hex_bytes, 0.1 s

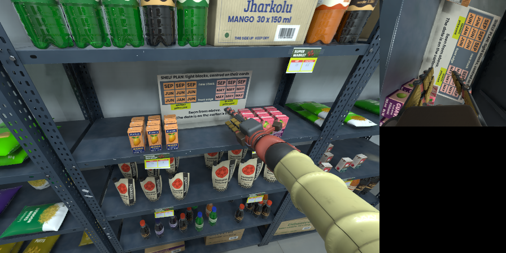R 165 300 552, -25 9 96, -38 -93 -1, 50. Base. Head -10 32. Camera 397, 0 53 85, 100 0 0

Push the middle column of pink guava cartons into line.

7F87A082480B7D78F29E7800800800800800
